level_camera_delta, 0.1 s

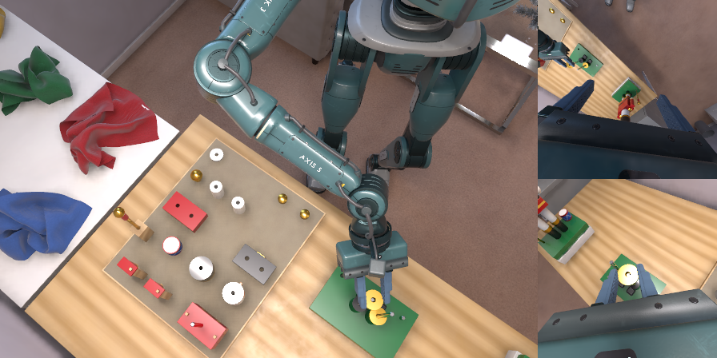R 186 805 60, 15 71 -69, -98 0 -20, 32. L 486 452 123, 0 100 0, 99 0 -10, 110. Base. Camera 1767, 0 94 34, 100 0 0

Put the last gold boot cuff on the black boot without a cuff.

R500512500500500500493 L500500500 B500500500
